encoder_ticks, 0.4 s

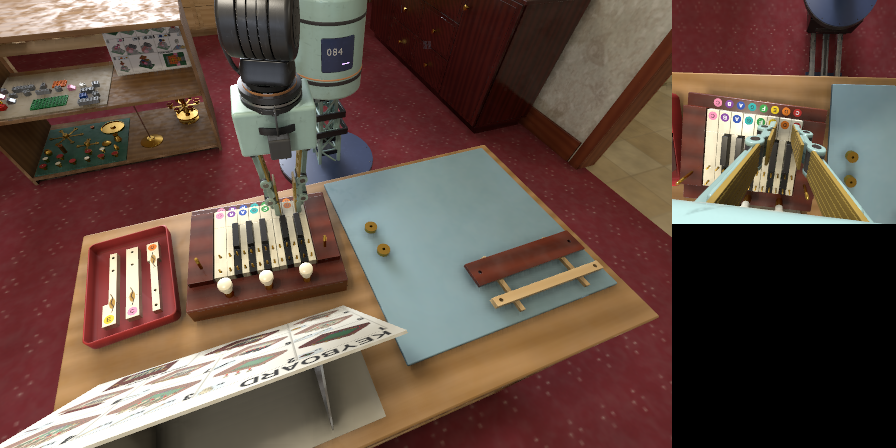R joints 24 52 91 -1 39 -17, 798 -351 848, -4 0 -100, 11 99 0, 29. Torso joints 146. Camera 1247 -414 1332, -58 23 -78, 33 94 2
2324,2642,3085,2034,2492,1858,29,146

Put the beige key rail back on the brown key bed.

2323,2628,3084,2034,2506,1861,29,146
